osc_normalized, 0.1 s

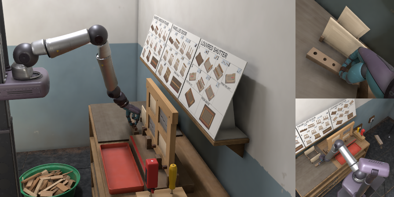R 606 66 816, 0 0 -100, 100 -5 0, 3, tips 15 35 124, 16 60 126, 6 45 62, -10 43 56, -22 42 51. Camera 156 -1708 1653, 27 90 -35, 96 -28 3

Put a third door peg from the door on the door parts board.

[0.000, 0.000, 0.000, 0.000, 0.000, 0.000, 0.81, -0.001, -0.017, 0.000, -0.007, 0.016, 0.000, 0.000, 0.000, 0.000, 0.000, 0.000, 0.000, 0.000, 0.000, 0.000]
